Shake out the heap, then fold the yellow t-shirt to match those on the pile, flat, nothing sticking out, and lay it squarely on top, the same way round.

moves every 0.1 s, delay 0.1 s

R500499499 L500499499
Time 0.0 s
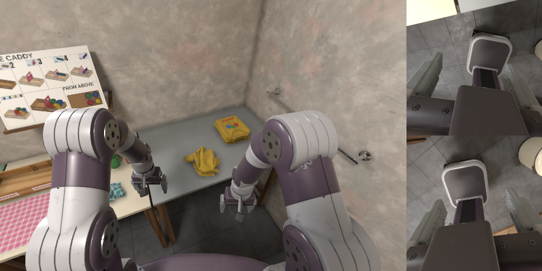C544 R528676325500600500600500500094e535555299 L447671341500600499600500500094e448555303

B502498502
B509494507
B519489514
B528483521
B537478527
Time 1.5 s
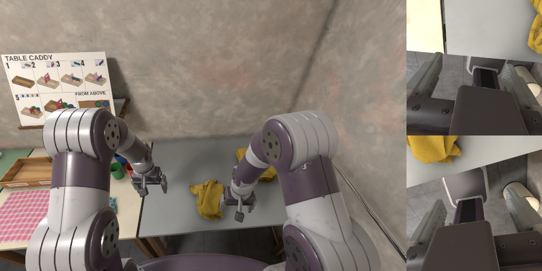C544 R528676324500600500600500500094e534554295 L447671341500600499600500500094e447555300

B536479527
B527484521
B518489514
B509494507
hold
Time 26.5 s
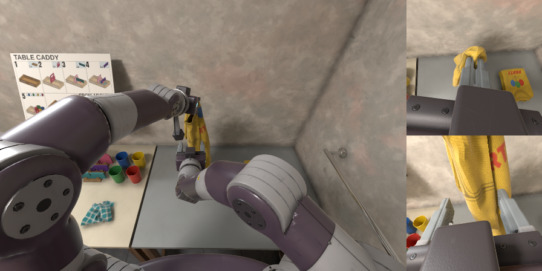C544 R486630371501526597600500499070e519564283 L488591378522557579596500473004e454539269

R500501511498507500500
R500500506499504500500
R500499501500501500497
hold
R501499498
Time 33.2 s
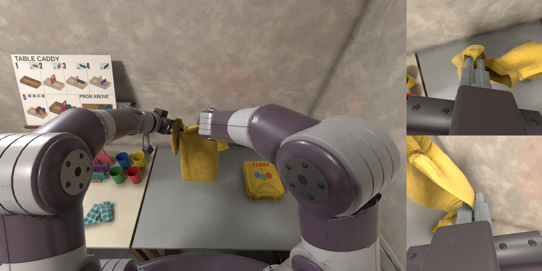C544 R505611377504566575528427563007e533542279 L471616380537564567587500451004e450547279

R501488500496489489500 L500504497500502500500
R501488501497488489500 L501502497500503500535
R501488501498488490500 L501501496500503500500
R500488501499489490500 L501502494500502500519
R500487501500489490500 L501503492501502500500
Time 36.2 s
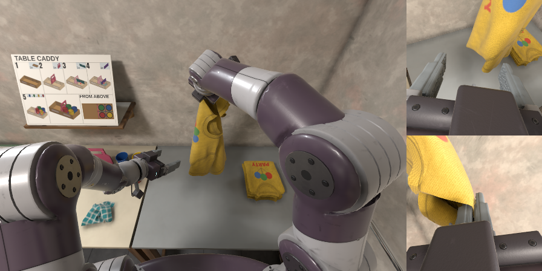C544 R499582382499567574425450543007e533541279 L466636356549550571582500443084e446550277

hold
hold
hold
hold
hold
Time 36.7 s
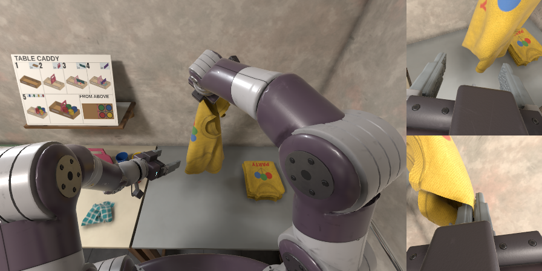C544 R499582382499567574425450544007e533541279 L466636356549550571582500443084e446550277

hold
hold
hold
hold
hold
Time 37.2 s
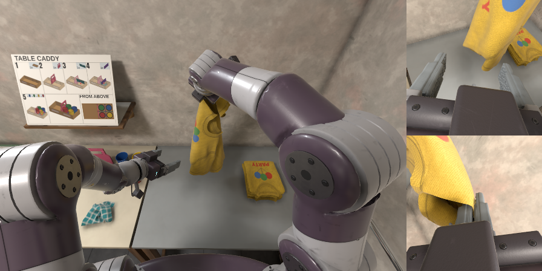C544 R499582382499567574425450544007e533541279 L466636356549550571582500443084e446550277

hold
hold
hold
hold
hold
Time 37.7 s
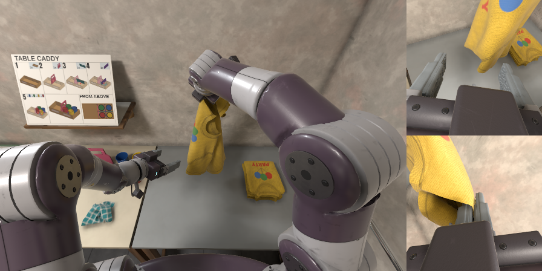C544 R499582382499567574425450544007e533541279 L466636356549550571582500443084e446550277

hold
hold
hold
hold
hold
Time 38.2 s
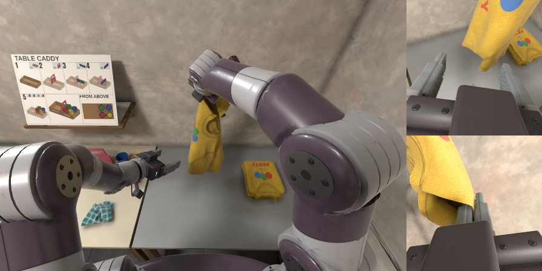C544 R499582382499567574425450544007e533541279 L466636356549550571582500443084e446550277

hold
hold
hold
hold
hold
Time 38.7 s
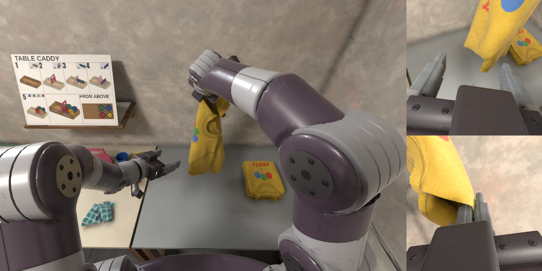C544 R499582382499567574425450544007e533541279 L466636356549550571582500443084e446550277

hold
hold
hold
hold
R501500498500502503500 L500501497
R501501497499505505500e501501499 L500503496e498498504
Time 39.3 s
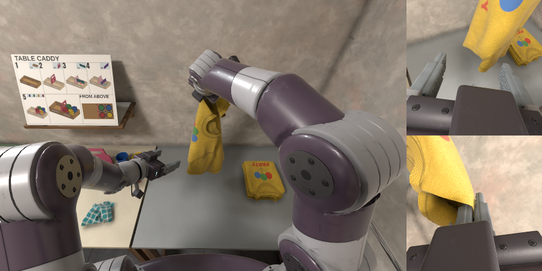C544 R499582382499567574425450544007e533541279 L466636356549550571582500443084e446550277

R501503496498508508500 L500504494499500500500e498499505
R501504495497510511500 L499506494e498500504
R502505495496512512500 L499507493499500501500e498501503
R502505494496512512500 L499506493499500501500e499501502
R502505495496512511500 L499506493499500501500e499501502
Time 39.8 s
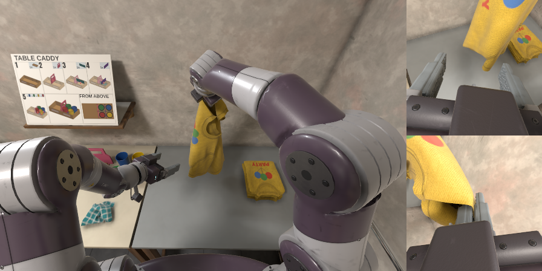C544 R499585381499571571444441558007e533541279 L466639354549552570582500443084e445549279

R502505495496512512500 L499506493499500501500
R501504495497512512500 L500506494499500501500
R501505494497512512500 L500506495499500501500
R501505494496511512500 L500506495
R501504495496511512500 L500506496499500500500
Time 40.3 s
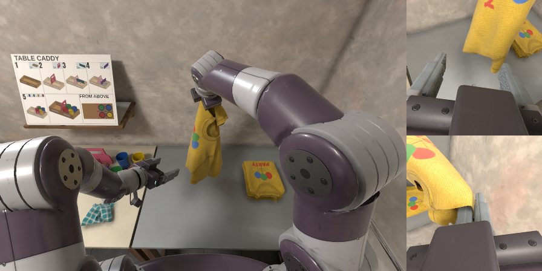C544 R500588379498575566471436571007e534541280 L465643351548554569582500443084e445550280

R501503495496512511500 L500505496499500501500
R501504495496512511500 L500505497499500501500
R501504495497512512500 L501505497499500501500
R501503495497512512500 L501505498
R500503495497513510500 L501505499499500501500
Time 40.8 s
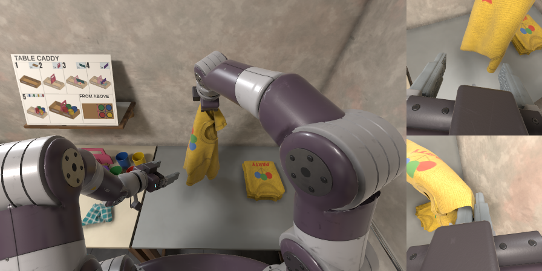C544 R500590377495579562501438579007e534541280 L465646350547555568582500443084e445552281

R500503495497513510500 L500505499
R500503495497513510500 L501505499499500500500
R501503495497513510500 L501504499499500500500
R500503495497514510500 L502504499
R500502495497514510500 L502504499499500501500
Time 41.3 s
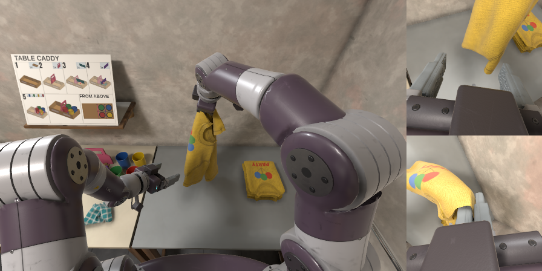C544 R500592375495581559528445579007e534541280 L465649350547557568582499443084e444553283

R499502495497513510500 L502504499
R500502495497513510500 L501504499499500501497
R500502495497513510500 L502504499
R500502495497514510500 L502503499
R499503496497514510500 L503503500
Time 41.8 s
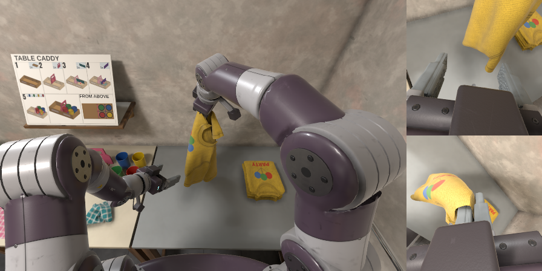C544 R499594373494583555559458570007e534541280 L466652350546558567582500443081e445554285

R499502496497513510500 L503503500499500501500
R499502495497513510500 L503503500
R499501495497513510500 L502503501
R499501496497511508500 L502502500
R499500497498507506500 L502501500
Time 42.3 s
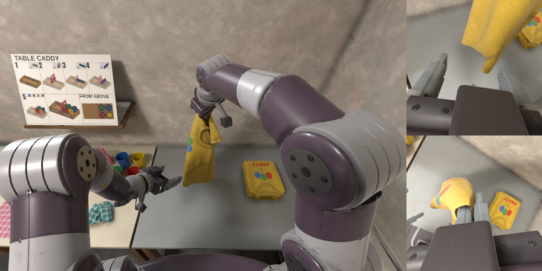C544 R499596371492585552578473556007e534541280 L467653351546560566582500443081e445555286

R500500498499504503500
L501500499
hold
hold
hold
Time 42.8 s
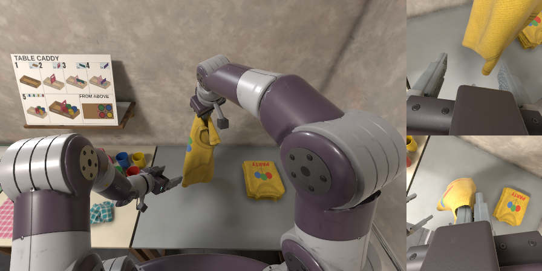C544 R498596371492586551583478551007e534541280 L467654351546560566582500443081e445555287

hold
hold
hold
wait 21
R500499498500503502500
R500499498500506504500
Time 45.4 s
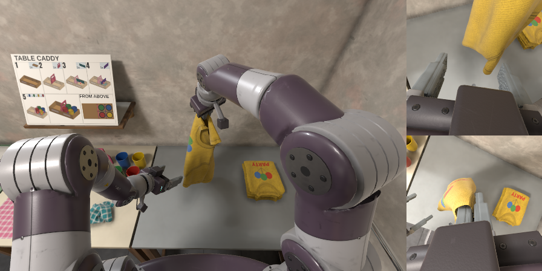C544 R498596371492586551584479549007e534541280 L467654351546560566582500443081e445555287

R501499498499510506500
R501499499499513508500
R501499499498514509500
R501499499498514509500
R500498499499515509500
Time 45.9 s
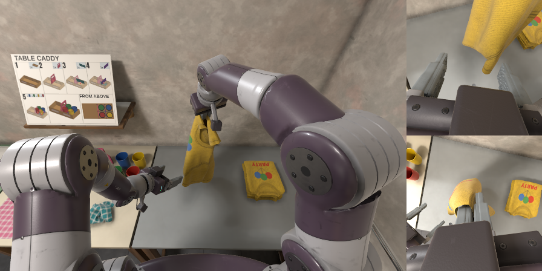C544 R498596371491586550595493530007e534541280 L467654351546560566582500443081e445555287

R500499498499515508500
R500499498498514508500
R501499498498514508500
R501499499499514509500
R501499499499514509500
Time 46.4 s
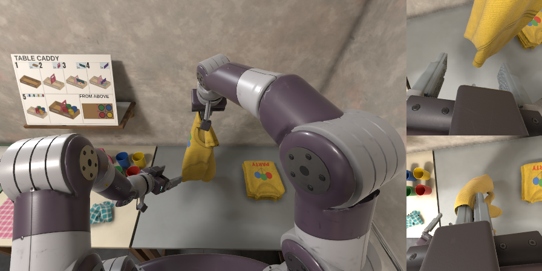C544 R498596371491586550600508504007e534541280 L467654351546560566582500443081e445555287

R501499498498514509500
R500499498498514508500
R500499499499514508500
R500499499499515508500
R501498498499515509500
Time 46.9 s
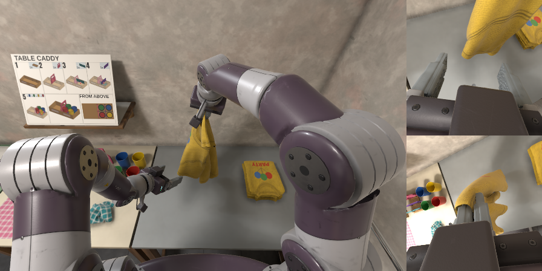C544 R498596371491586550595523477007e534541280 L467654351546560566582500443081e445555287

R501499498498514509500
R501499499498514508500
R501499499499514508500
R500499499499514508500
R500499498499514508500
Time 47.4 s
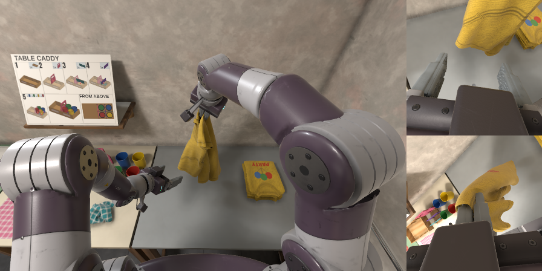C544 R498596371491586549581535453007e534542281 L467654351546560566582500443081e445555287

R500499498499514509500
R501498499499514509500
R501498499498514508500
R501499499498514508500
R500499499499514509500
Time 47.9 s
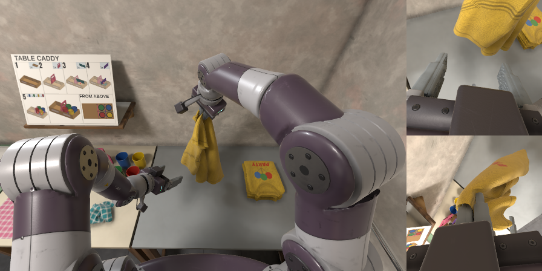C544 R498596371490587549560544433007e534542281 L467654351546560566582500443081e445555287

R501499498499514508500
R501499498499512507500
R500499498499508505500
hold
R501499499500502501500
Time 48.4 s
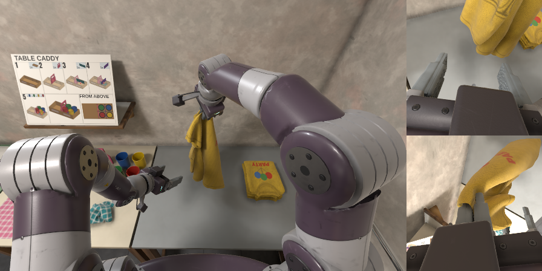C544 R498596371490586549542548423007e534542280 L467654351546560566582500443081e445555287

hold
R501499499500500500500
hold
hold
hold
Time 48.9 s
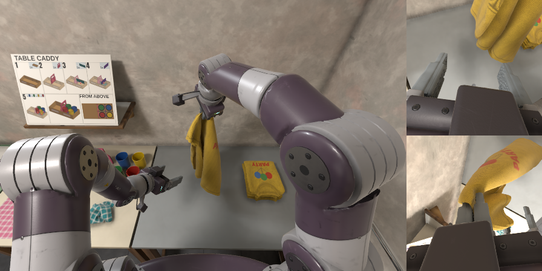C544 R498596371490587549542548423007e534542281 L467654351546560566582500443081e445555287

hold
hold
hold
hold
hold
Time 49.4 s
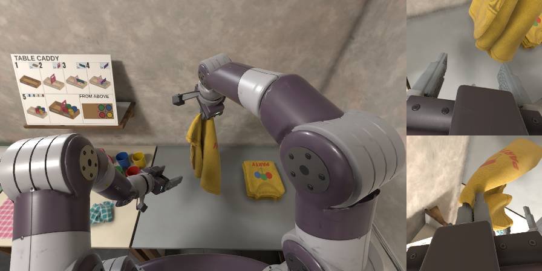C544 R498596371490587549542548423007e534542281 L467654351546560566582500443081e445555287

hold
hold
hold
hold
hold
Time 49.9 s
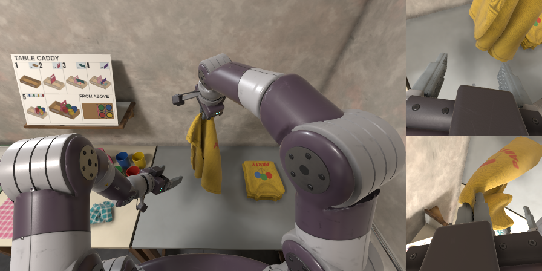C544 R498596371490587549542548423007e534542281 L467654351546560566582500443081e445555287

hold
hold
hold
hold
hold
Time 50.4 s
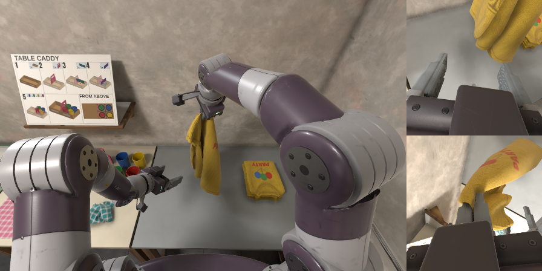C544 R498596371490587549542548423007e534542281 L467654351546560566582500443081e445555287

hold
hold
hold
hold
hold
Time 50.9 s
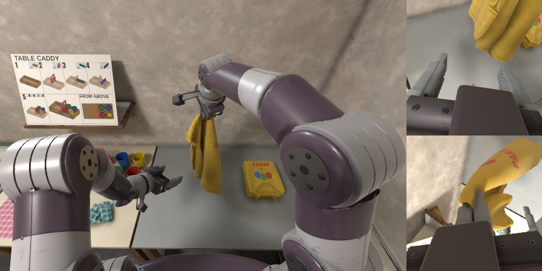C544 R498596371490587549542548423007e534542281 L467654351546560566582500443081e445555287

hold
hold
hold
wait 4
L501499499500500500496
L504498502
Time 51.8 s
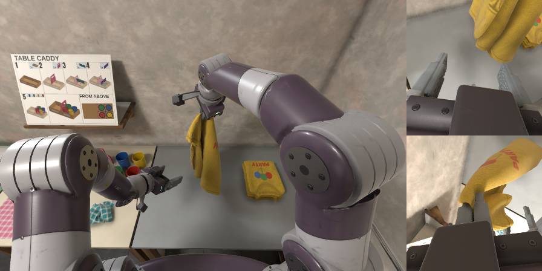C544 R498596371490587549542548423007e534542281 L467654351546560566582500443081e445555287

L508497505501499500489
L513496509501497499500
L516495512502496499493
L518494514503497499500
L518494514503497499493
